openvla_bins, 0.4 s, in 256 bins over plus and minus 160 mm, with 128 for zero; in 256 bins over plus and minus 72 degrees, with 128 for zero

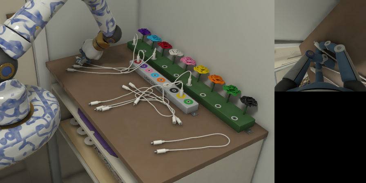R -244 -140 1507, -59 32 74, 52 85 6, 17, tips 0 28 101, 10 -1 143, -11 -1 143. Base. Camera 1585, 4 -83 -55

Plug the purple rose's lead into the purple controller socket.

148 98 99 136 132 108 24 128 128 128 128 128 128 128 128 128 128 128 128
